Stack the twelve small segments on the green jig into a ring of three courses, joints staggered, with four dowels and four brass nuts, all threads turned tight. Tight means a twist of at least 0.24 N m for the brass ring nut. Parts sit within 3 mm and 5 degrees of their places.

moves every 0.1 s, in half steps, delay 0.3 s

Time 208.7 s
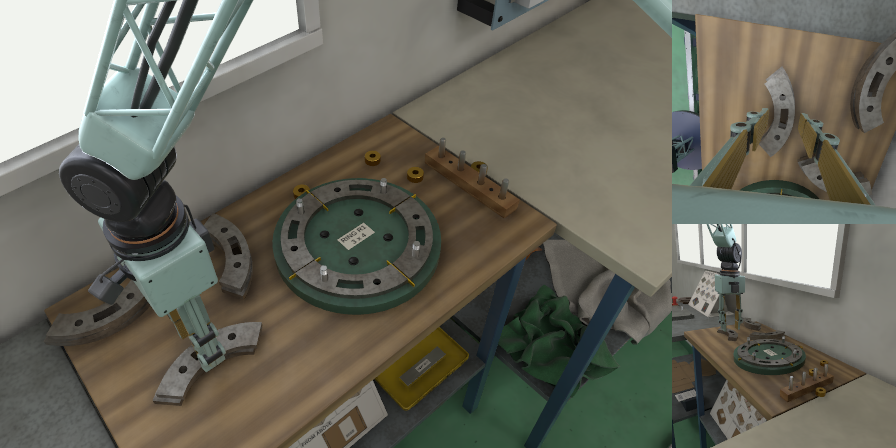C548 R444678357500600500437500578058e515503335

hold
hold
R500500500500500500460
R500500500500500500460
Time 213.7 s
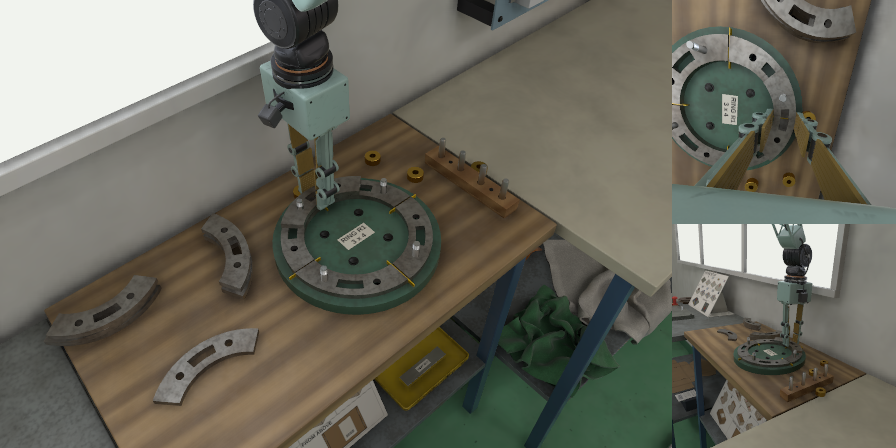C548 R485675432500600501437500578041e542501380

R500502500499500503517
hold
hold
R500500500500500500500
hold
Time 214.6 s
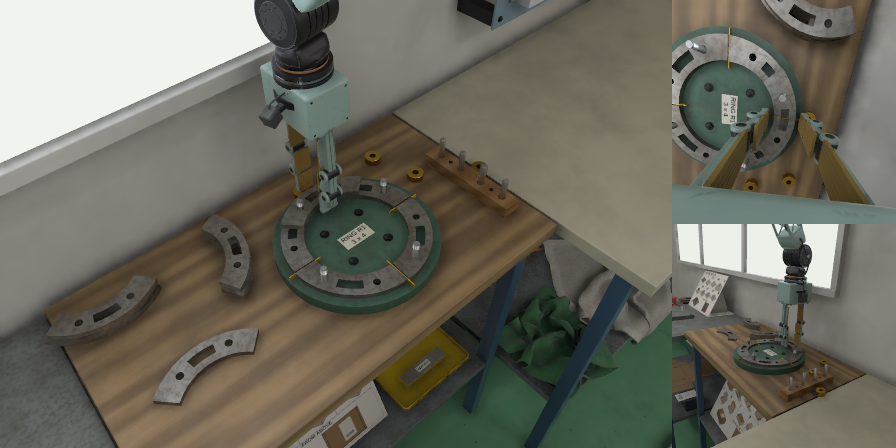C548 R485675432500600500437500578058e542501380

R495458491
R490450480
R476462455
R462482432
R451498410
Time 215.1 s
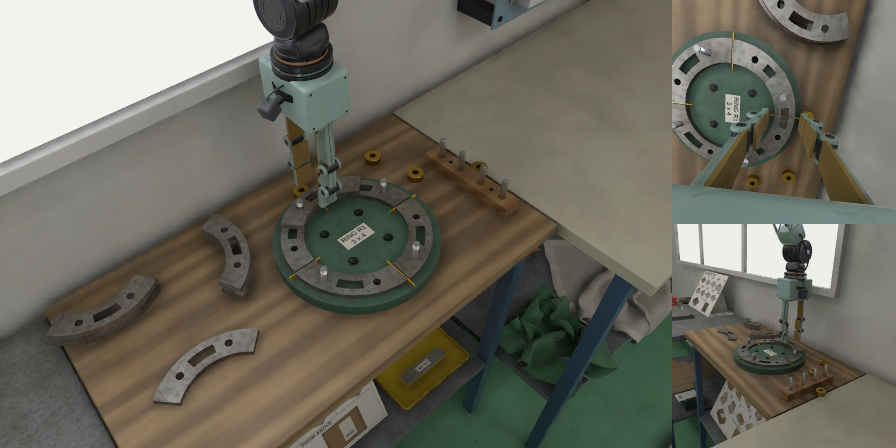C548 R484669430500600500437499578058e544496376

R446500400
R442500394
R442500394
R444500394
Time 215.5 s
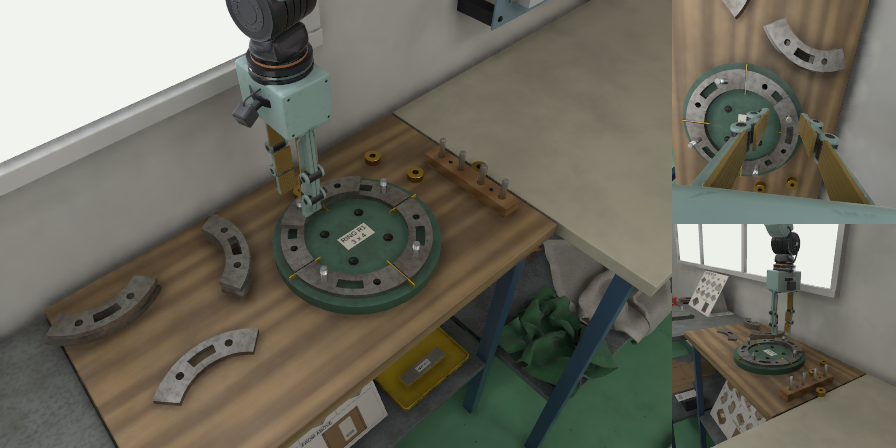C548 R476665415500600501437499578058e539493365

R444500394
R442502394
R442500394
R443502396496500501500
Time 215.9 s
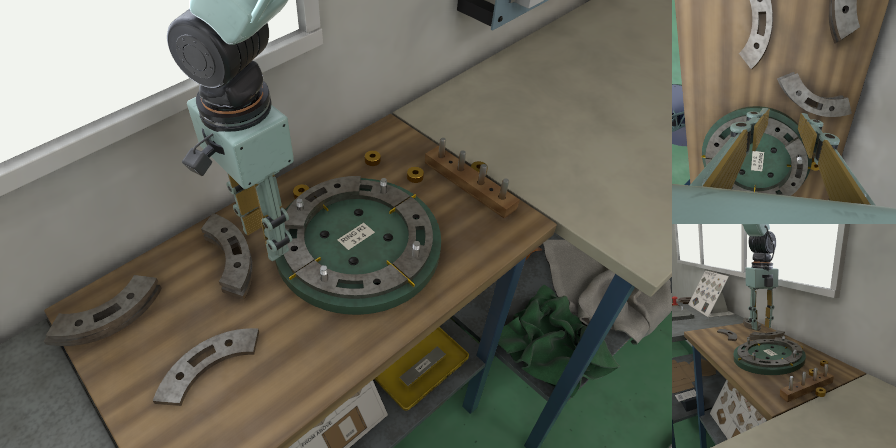C548 R463665392500600502437499578058e531492351

R446504401
R456516419
R467528441
R481536466
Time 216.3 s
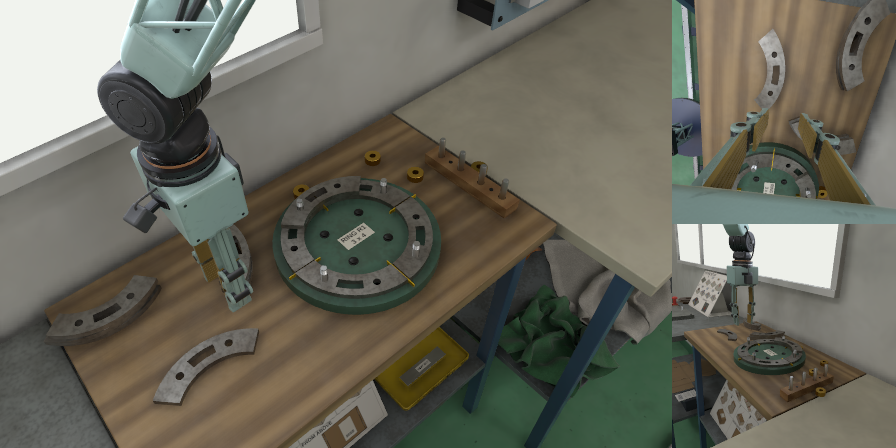C548 R451665369501600501437499578058e523494337

R493532485
R499520496
R500512500
hold
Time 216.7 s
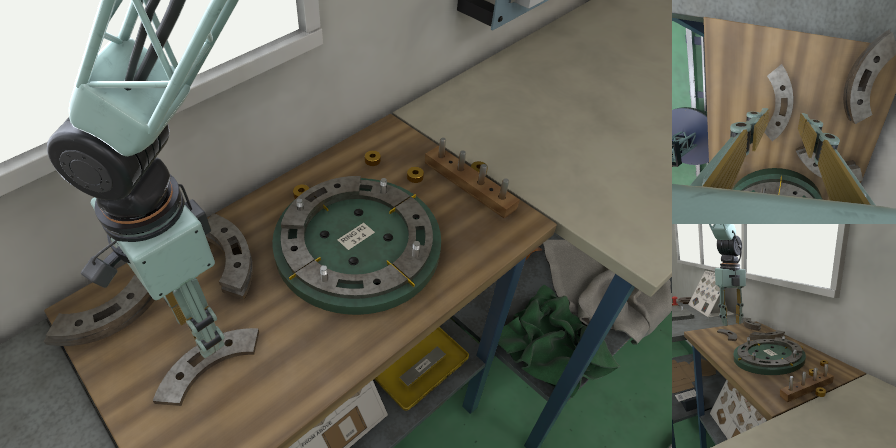C548 R445671358501600501437500578058e518498333

hold
hold
hold
hold
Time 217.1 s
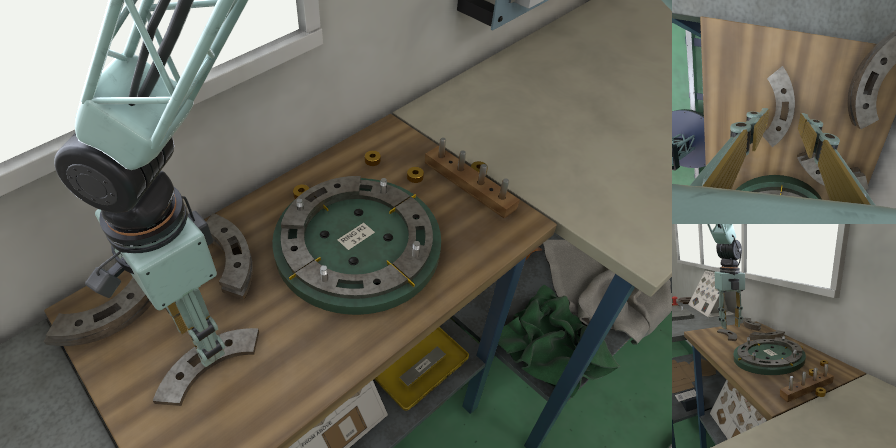C548 R444674358500600500437500578058e517499334

hold
R497510499
R495518497
R494530495
R494536494
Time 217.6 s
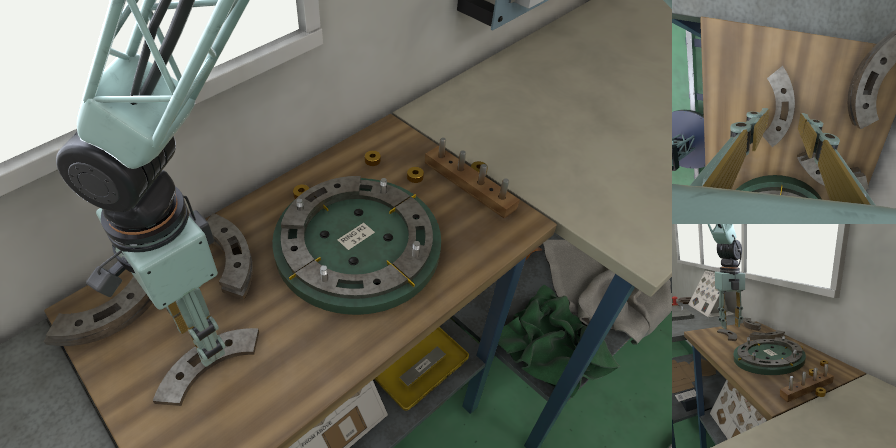C548 R444674358500600500437500578058e517500334

R494534495
R497524497
R499514498
R500508500
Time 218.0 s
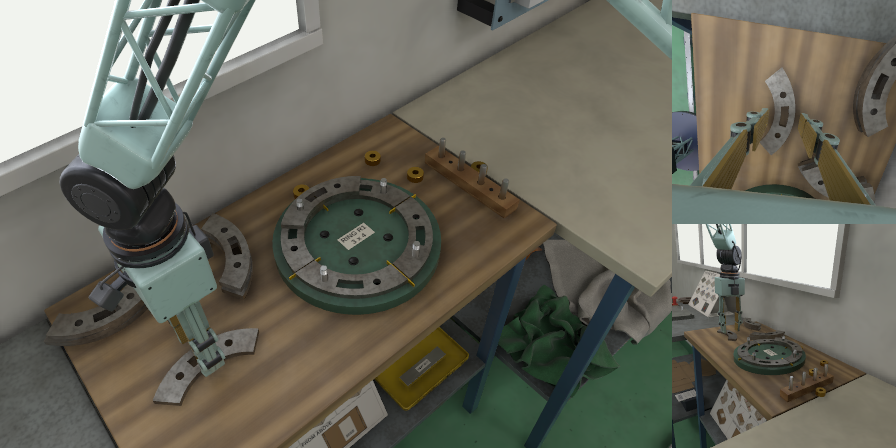C548 R443681357501600500437500578058e513504334

hold
R500500500
hold
hold
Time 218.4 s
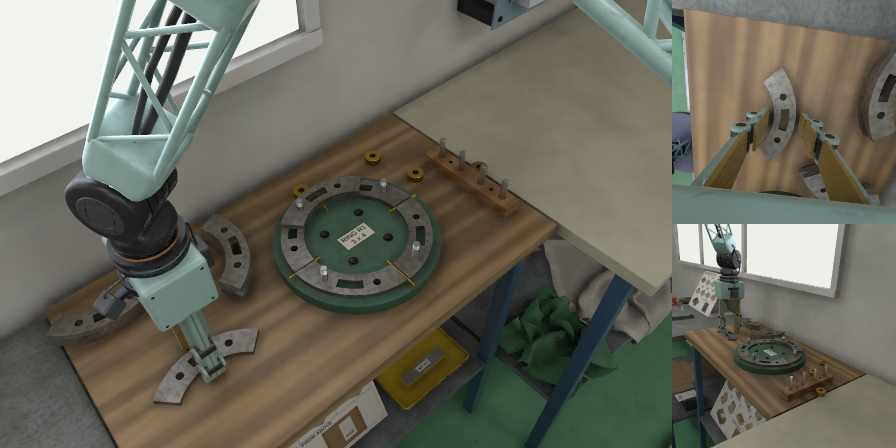C548 R443683357500600500437500578058e512506334

R500500500500500500460
R500500500500500500460
R500500500500500500460
R500500500500500500460
R500500500500500500460
hold
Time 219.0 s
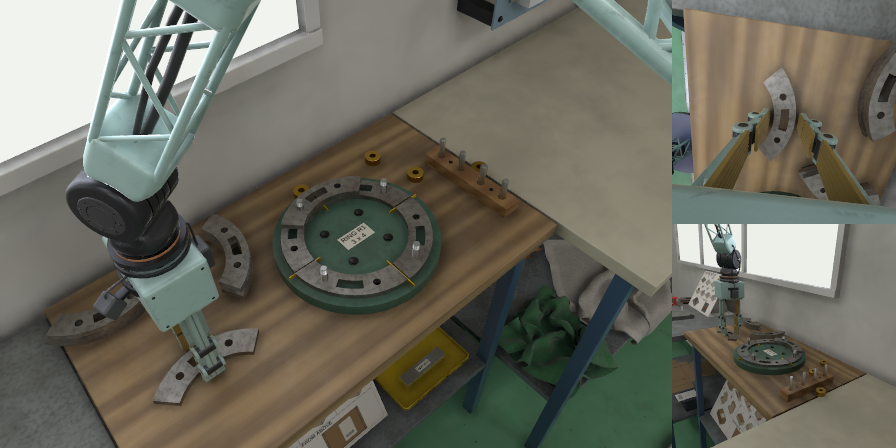C548 R443683356500600500437500578041e512506334

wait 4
R500488500
R500472500
R500442500
R501420502500496500500
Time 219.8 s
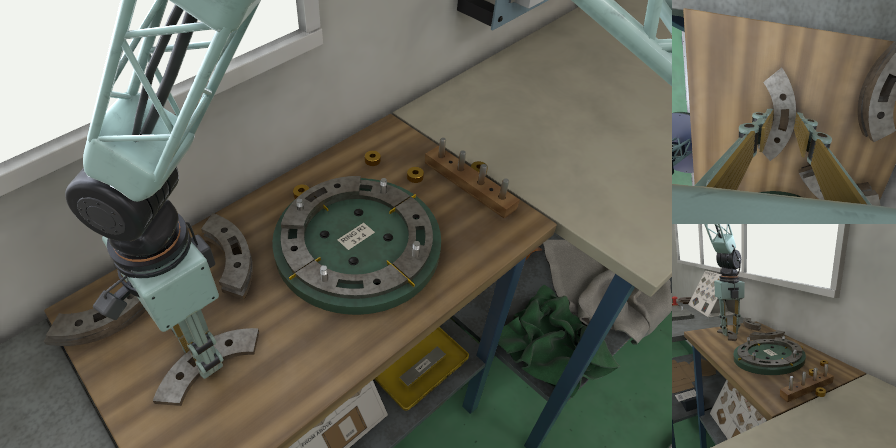C548 R443683356500600500437500578041e513505334

R512420511499486498500
R524438524499472498500
R540468540497454499500
R553486550497440499500
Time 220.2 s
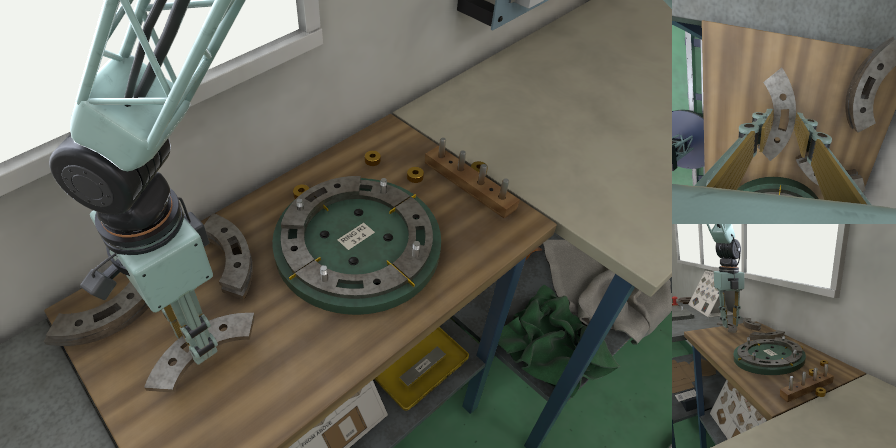C548 R444669357500600501433499575041e519496333

R558496557499434498500
R560496559501432497500
R560498559501430497500
R560498557501430497500
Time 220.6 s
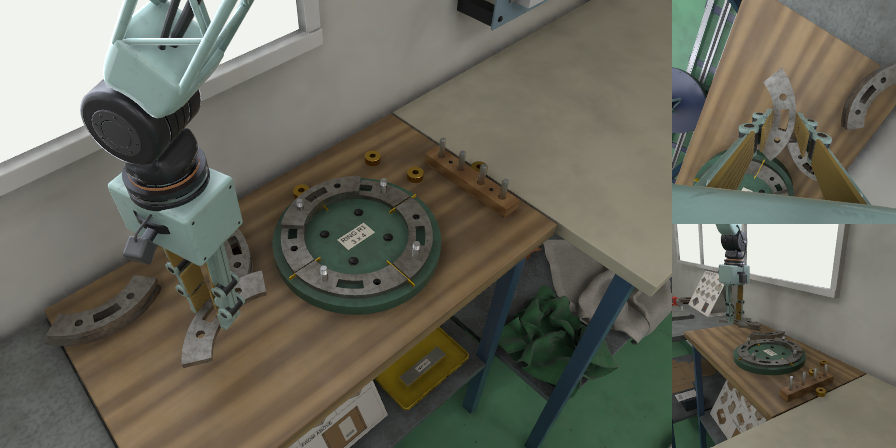C548 R454665367499600499409500541041e527491339

R560496557501432497500
R558496557501432497500
R557498556501434497500
R551500549501442497500
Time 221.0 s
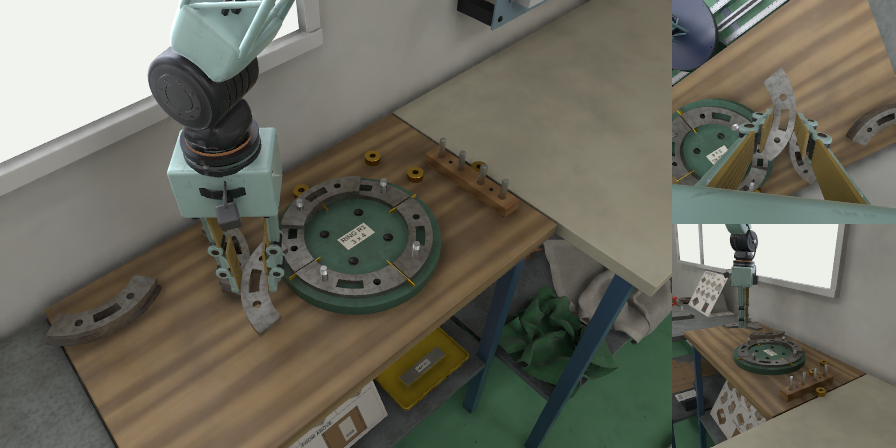C548 R467665380499600500401499488041e534488347

R542498539501452497500
R530502528501466497500
R518506517501478497500
R509508508501488497500
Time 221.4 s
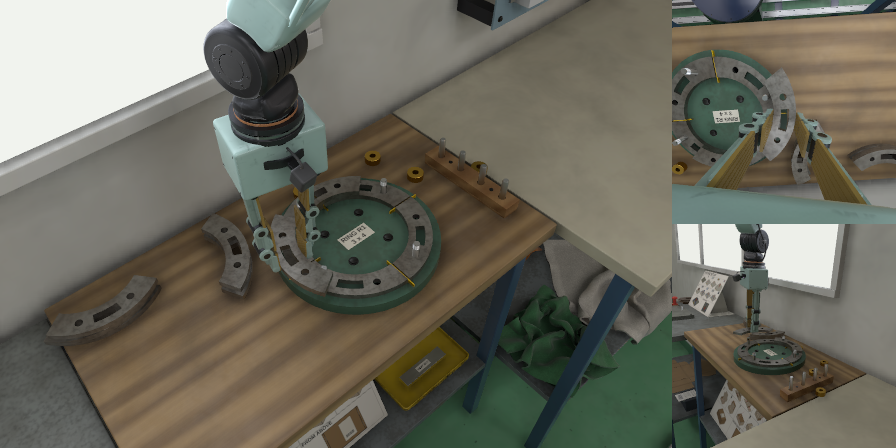C548 R478665391499600499416499446041e540486354

R503506503
R501502502502498499500
hold
hold
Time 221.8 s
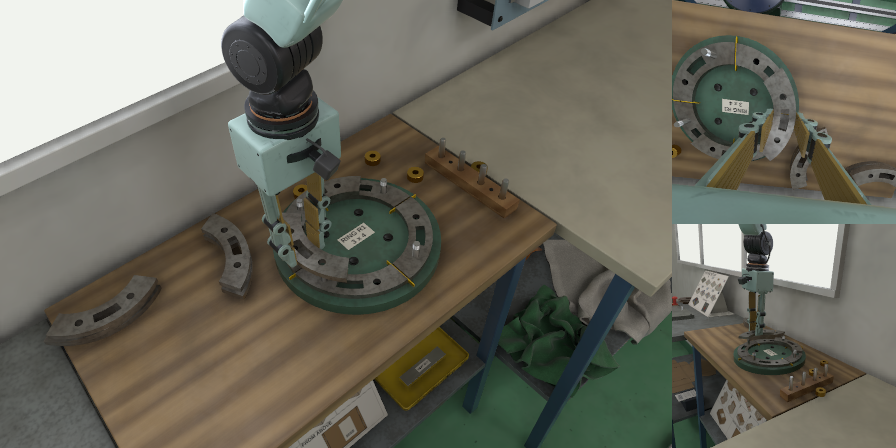C548 R481667393500600499422500438041e540487357

R502504499
R502510499
R500518500
R500524500
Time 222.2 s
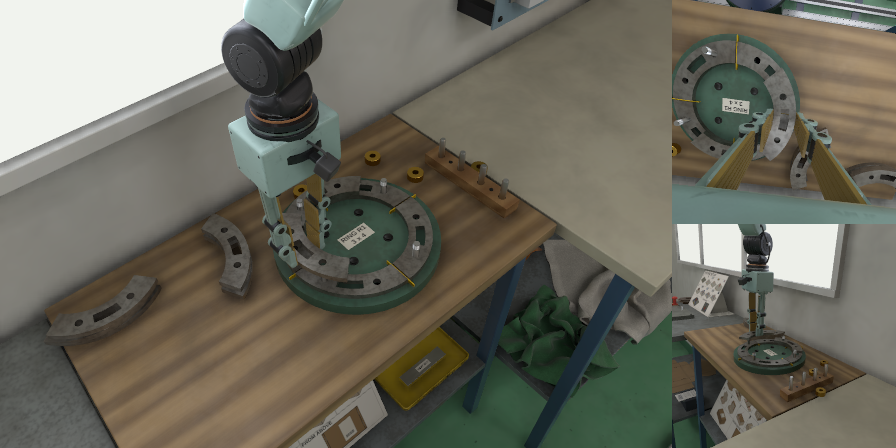C548 R481667393500600500422500437041e539487357

R500526500
R500522500
R502514499
R502508499
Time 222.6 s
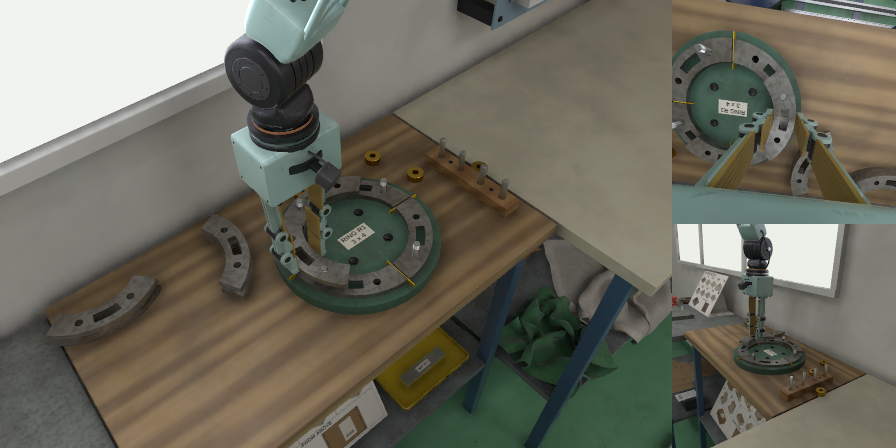C548 R481673393500600500422500437041e537491358

hold
hold
hold
R499502498500500500517
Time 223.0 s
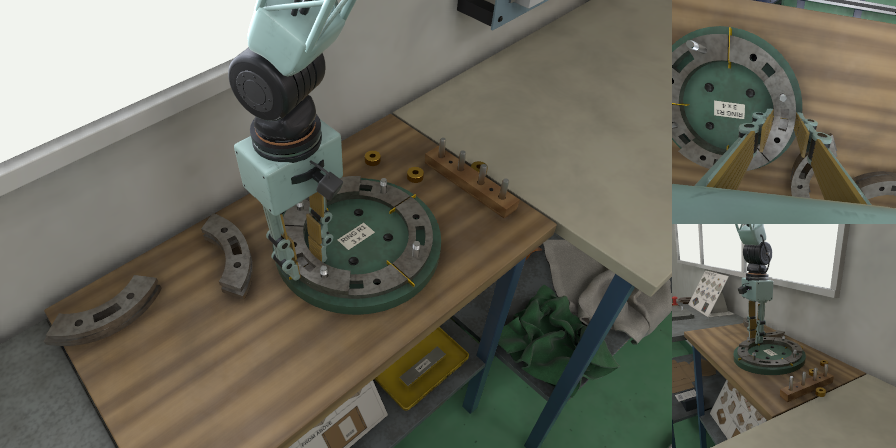C548 R481675393500600500422500437041e536492359

hold
hold
R500500500
hold
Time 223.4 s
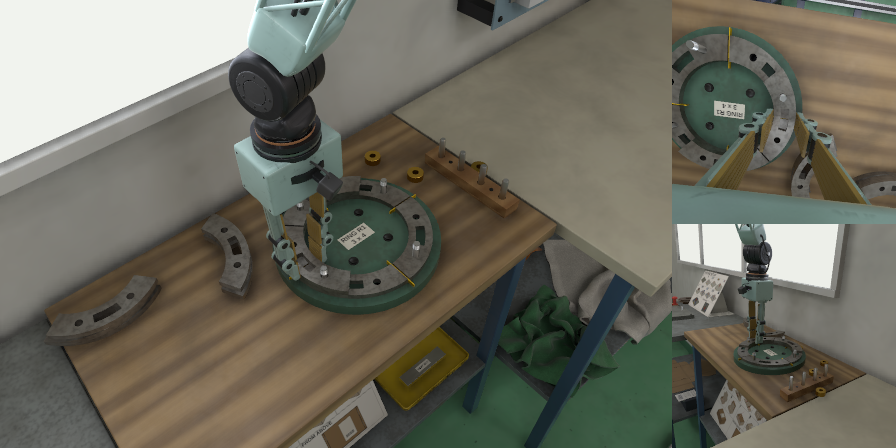C548 R481675393500600500422500437047e536492359

hold
R500494500
R500482500
R496466501500502500500
R487452506500504500500
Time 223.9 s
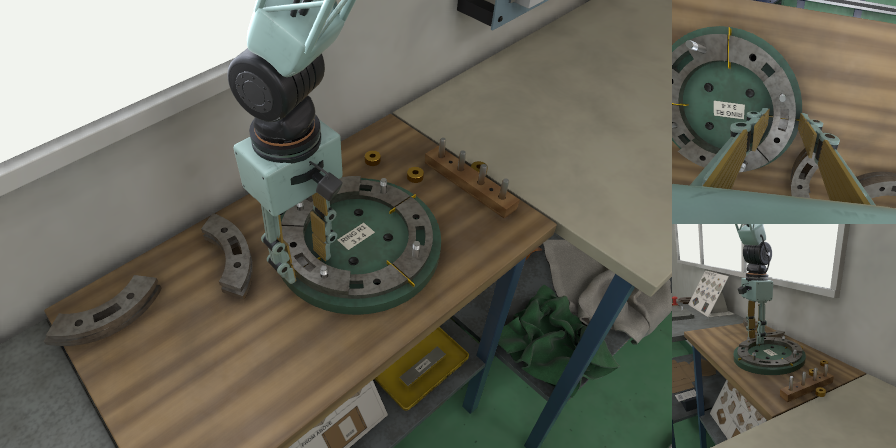C548 R481675393500600500422500437058e536492359

R464454513500510500500
R436474524499516498500
R412496534499522498500
R397502540500528500500
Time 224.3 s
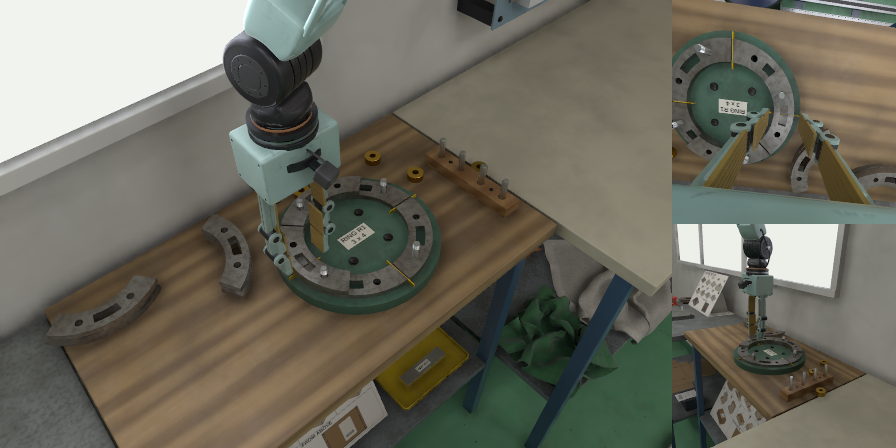C548 R479667394500600500421500439058e539488356

R402508537501528502500
R418524532501522504500
R446536521501514504500
R472536511
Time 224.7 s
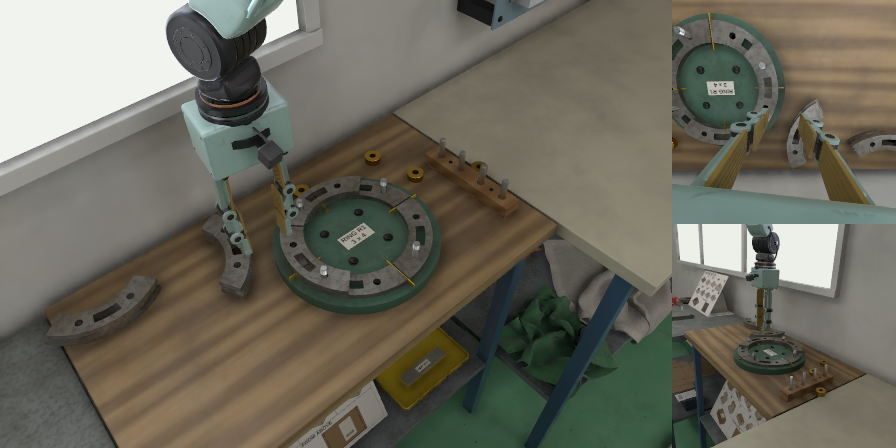C548 R460665401501600499411501454058e529499359

R489530504502502506500
R496518501
R500510500
hold
